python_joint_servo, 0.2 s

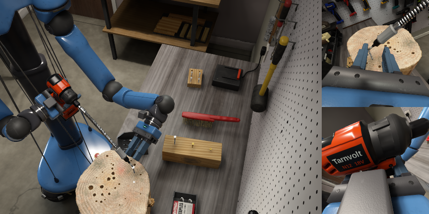R joints -25 26 114 90 -90 -7, 371 169 412, -42 91 0, 76 35 -55, 65. L joints 29 35 86 74 -96 96, 656 293 285, 50 -81 -30, -84 -38 -38, 36. Torso joints 738. Base. Camera 1134 203 1214, -55 24 -80, 42 91 -2
right.servo_j([-0.442, 0.456, 1.992, 1.563, -1.569, -0.114])
right.gripper.move(0.065)
left.servo_j([0.509, 0.603, 1.495, 1.287, -1.681, 1.676])
left.gripper.move(0.036)
torso.move(0.738)
base.move(0.000, 0.000, 0.000)

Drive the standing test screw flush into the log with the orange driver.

right.servo_j([-0.442, 0.460, 1.999, 1.559, -1.575, -0.107])
right.gripper.move(0.064)
left.servo_j([0.524, 0.587, 1.455, 1.408, -1.668, 1.518])
